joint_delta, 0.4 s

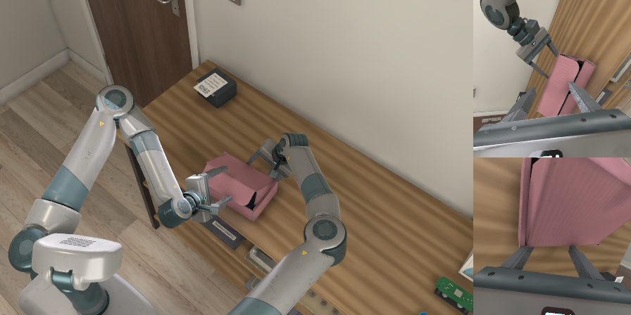R joints 92 15 -101 64 -66 63 43, 741 23 48, 0 42 -91, -1 91 42, 90. L joints 105 18 -110 138 39 -101 62, 577 51 154, 84 0 -54, -47 -50 -73, 88. Torso joints 605. Base. Camera -23 -432 1362, 47 34 -81, 58 -82 -1

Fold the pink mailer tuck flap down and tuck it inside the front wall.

R500500499504500498506499 L470491450477402488510499 B500500500
